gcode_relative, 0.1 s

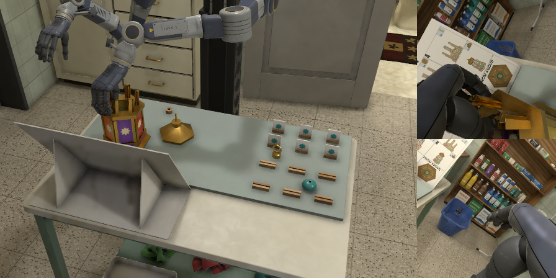R 421 -431 1004, 42 5 -90, 90 9 43, 96, tips 15 -12 123, 21 106 124, 4 106 125, -13 107 122, -28 104 102. L 623 -108 999, 16 11 -98, -88 46 -10, 23, tips 15 -29 124, 19 -67 125, 5 -67 125, -12 -62 122, -28 -63 109. Base. Camera 1598 583 1813, -73 -27 -63, -35 94 1

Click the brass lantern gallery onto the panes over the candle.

T2 G91 G1 X1.3 Y-0.5 Z-1.5 A0.2 B0.4 C0.0 S7.9
